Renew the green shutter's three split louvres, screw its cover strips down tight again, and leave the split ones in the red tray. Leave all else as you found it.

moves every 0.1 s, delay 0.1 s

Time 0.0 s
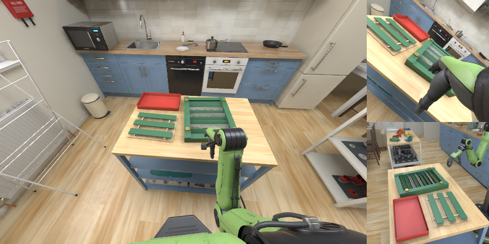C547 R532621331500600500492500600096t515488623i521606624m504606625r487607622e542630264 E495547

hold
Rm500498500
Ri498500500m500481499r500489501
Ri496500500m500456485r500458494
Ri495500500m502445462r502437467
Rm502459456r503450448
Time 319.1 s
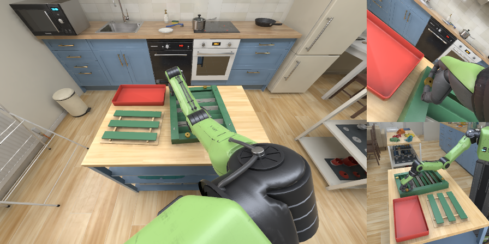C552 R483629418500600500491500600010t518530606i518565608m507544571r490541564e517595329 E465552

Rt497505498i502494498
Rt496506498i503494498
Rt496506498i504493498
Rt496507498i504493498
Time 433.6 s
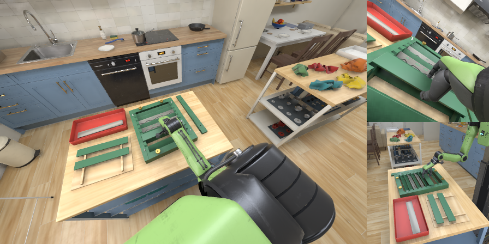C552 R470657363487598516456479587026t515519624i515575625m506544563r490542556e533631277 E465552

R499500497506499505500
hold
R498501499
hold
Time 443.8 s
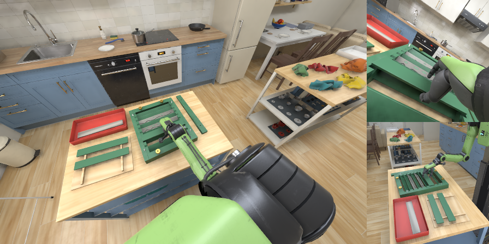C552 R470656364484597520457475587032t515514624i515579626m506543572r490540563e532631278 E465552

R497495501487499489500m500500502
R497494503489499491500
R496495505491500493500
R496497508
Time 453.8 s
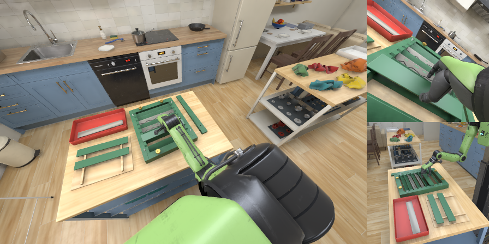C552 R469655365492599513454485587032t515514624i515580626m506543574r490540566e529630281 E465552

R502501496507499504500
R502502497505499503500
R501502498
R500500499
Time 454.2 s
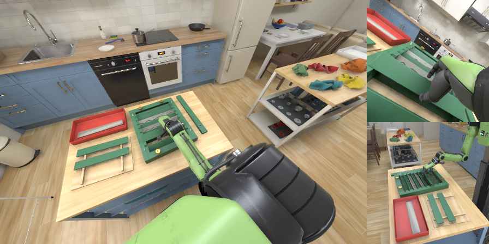C552 R470656364486597521454475585033t515514624i515580626m506543574r490540566e533631277 E465552

R499494501496501498500
R498487502492501495500t500501500
R498481501489501492500
R499480499488501491500
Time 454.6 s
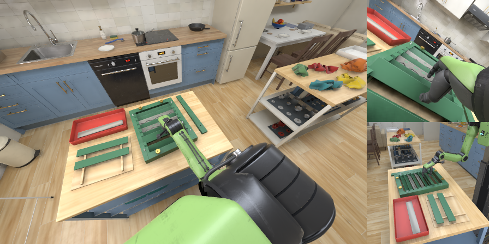C552 R469652364491599514454483587033t515514624i515580626m506543574r490540566e528629282 E465552

R500486499491501494500
hold
hold
hold
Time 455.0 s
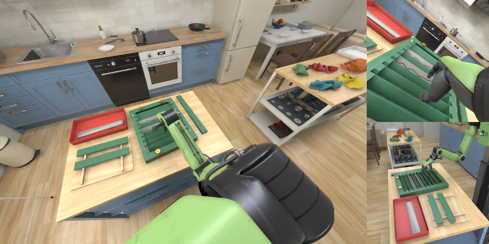C552 R470648363498600504454495589032t515515624i515580626m506543574r490540566e525628286 E465552

R496499508498501499500t500508500i500491500
R491500516495501497500t500512500i500488500
R487501524492501495500t500511500i500486500
R486502527490500493500t500511500i500492500
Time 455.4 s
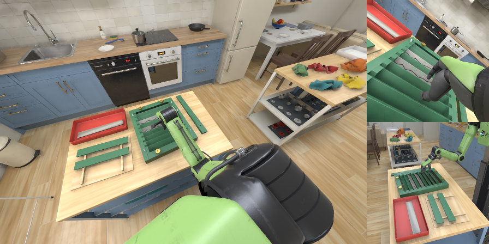C552 R468648367501600500455501589019t515523625i515570626m506543574r490540566e519624294 E465552

R486501528491500493500t500503500i500493499
R487500526491500494500t500504500
R489500523492501495500t500501499i500495499
R489500521493501496500t500506498i501493498m500500498r500500498
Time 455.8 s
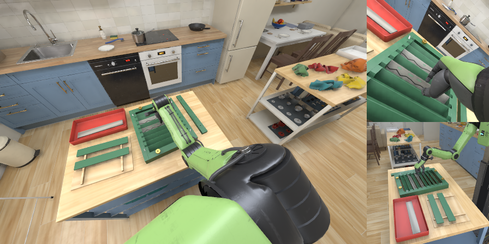C552 R462648378510598485456517588008t515529625i515562625m506543574r490540566e509614308 E465552

R491501518495500497500t500501500i500499500m499500500r500501500
R494500514496500498500t500504499i500498499m500500499r500500499
R497500507t501507498i501495498m500500497r500500497
Rt500499501i500503501m500500501r500500501
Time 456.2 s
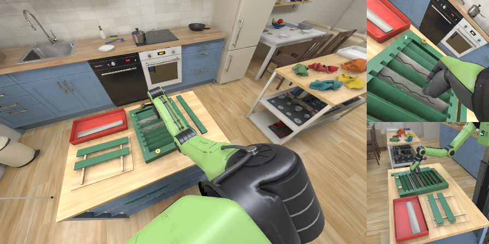C552 R459649384514596478457526587002t515534623i516558624m506543573r490540565e504606315 E465552

Ri499505502r500500502
Ri499506502
R501502500
R501514500
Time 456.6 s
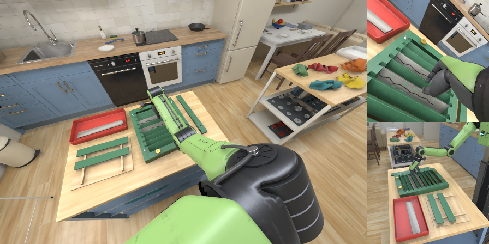C552 R459649384514597478457526587006t515532625i516561625m506543574r490540566e504606315 E465552

R501527498
R502528495
R503521494
R503513494
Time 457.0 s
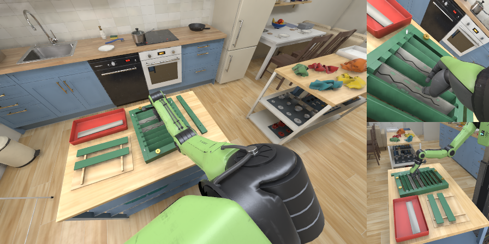C552 R460658383514597478457526587006t515531625i516561625m506543574r490540566e506609313 E465552

R503509493
R503506494
R502505495
hold
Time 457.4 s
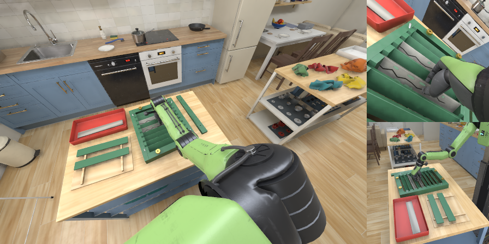C552 R461662381514597478457526587006t515531625i516561625m506543574r490540566e507611310 E465552

R500501499
hold
Rt500507500i500495500
hold
Rt500506500i501495500
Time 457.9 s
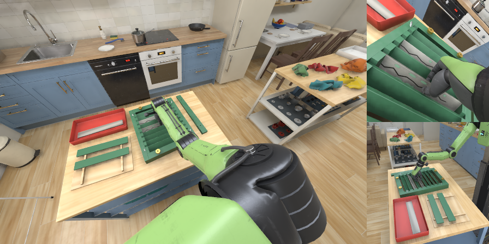C552 R461662380514597478457526587002t515534625i516559626m506543574r490540566e507612310 E465552

Rt500503499
Rt500507497i501493497m500500499r500500499
Rt501512496i502489496m500500497r500500497
Rt501512496i501488496
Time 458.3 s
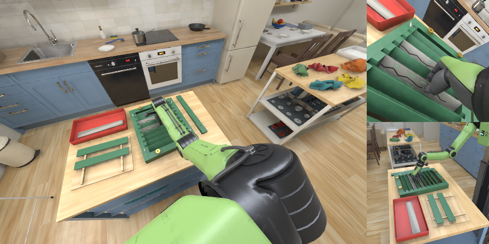C552 R461662380514597478457526587000t515536625i516558626m506544574r490540566e507612310 E465552

Rt501512496m500500497r500500497
Rm500500497r500500497
Ri502489496m500500497
Rm500500497r500500497
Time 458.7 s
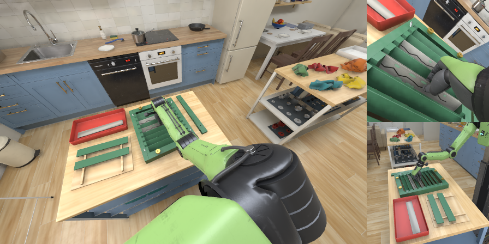C552 R461662380514597478457526587000t515537624i516557626m506544570r490540561e507611310 E465552

R500500501498500499500
R499499502494500496500m500500497r500501497
R499499503491500494500
R498499504489500494500m500500497r500501498
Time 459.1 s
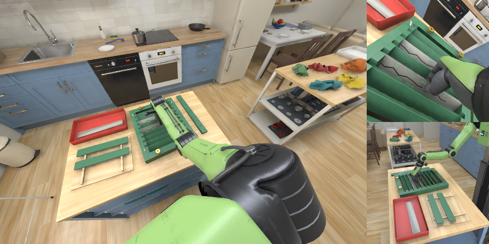C552 R461662381517595472458532585000t515538624i516557625m506544567r490541558e504607314 E465552

R498498504489500494500
R497497505490500495500t502510497m500501498r500501499
R498497505492500496500
R498496504494500497500
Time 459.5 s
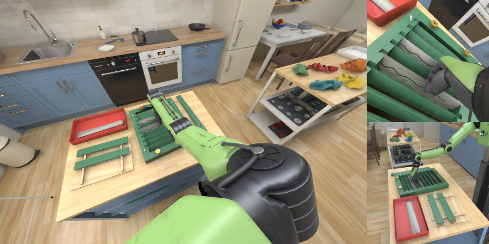C552 R460661382525587458462548579000t515538624i516556625m506545564r490542557e497591324 E465552

R499496503
R499495503500500500500
R499496503501500501500
R499495504502500501500
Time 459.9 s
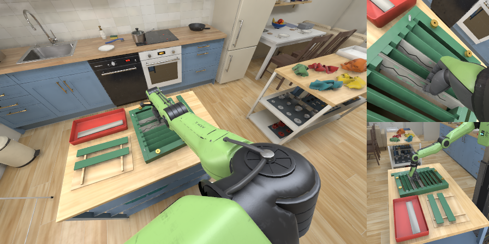C552 R460660383526586455462552577000t516538624i516556625m506545564r490542556e495584327 E465552

R498494504503500501500
R499496503503500501500
R499496502502500501500
hold
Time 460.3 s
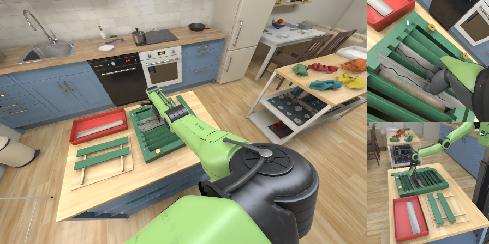C552 R459658385525588458461548579000t516538624i516556625m506545564r490542556e496588326 E465552

hold
R499497502501500501500
R498496504502500501500
R497495505502500501500
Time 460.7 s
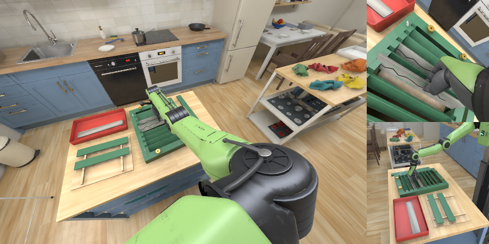C552 R459657385524588460461547579000t516538624i516556625m506545564r490542556e496588326 E465552

R497494505503500502500
R497493505503500502500
R498493504503500502500
R497492505503500501500
